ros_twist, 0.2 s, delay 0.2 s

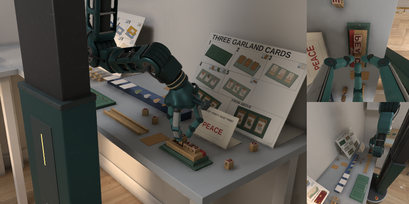R 133 -242 914, 2 -1 -100, -81 58 -2, 14, tips 0 -19 152, 15 9 152, -8 5 148. Base. Camera -588 -870 1406, 64 66 -38, 72 -69 0

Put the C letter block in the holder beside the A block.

twist: {linear: {x: 0.001, y: -0.001, z: -0.028}, angular: {x: 0.00, y: 0.00, z: 0.00}}
gripper: {position: 0.001}
thumb: {thumb_x: 0.000, thumb_y: 0.000, thumb_z: 0.000}
index: {index_x: -0.001, index_y: -0.006, index_z: 0.003}
middle: {middle_x: 0.000, middle_y: 0.000, middle_z: 0.000}
cmd_vel: {linear: {x: 0.000, y: 0.000}, angular: {z: 0.00}}
